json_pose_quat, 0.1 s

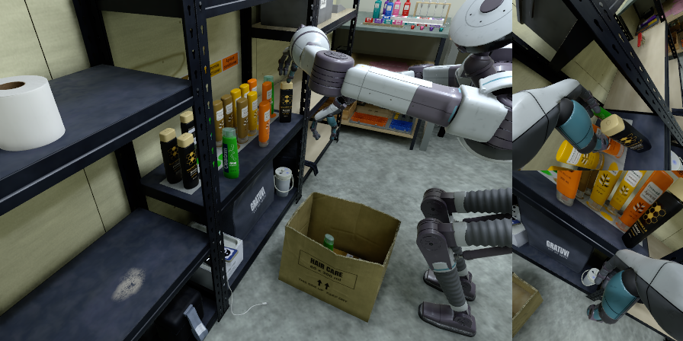R 716 -224 578, -15 0 -99, 99 -1 -15, 51, tips 21 22 153, 30 93 155, 6 94 155. L 942 -249 842, 24 -1 -97, -66 73 -17, 53, tips 21 -21 153, 30 -95 155, 6 -95 155. Base. Camera 350 1212 1339, 38 -74 -55, -89 -46 0
{"right": {"position": [0.716, -0.224, 0.578], "rotation": [0.054, -0.709, -0.701, 0.052], "gripper": 0.051, "thumb": [0.021, 0.022, 0.153], "index": [0.030, 0.093, 0.155], "middle": [0.006, 0.094, 0.155]}, "left": {"position": [0.942, -0.249, 0.842], "rotation": [0.110, -0.366, 0.923, -0.048], "gripper": 0.053, "thumb": [0.021, -0.021, 0.153], "index": [0.030, -0.095, 0.155], "middle": [0.006, -0.095, 0.155]}, "base": [0.000, 0.000, 0.000]}

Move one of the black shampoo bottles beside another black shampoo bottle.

{"left": {"position": [0.943, -0.262, 0.839], "rotation": [0.115, -0.321, 0.937, -0.073], "gripper": 0.054}}
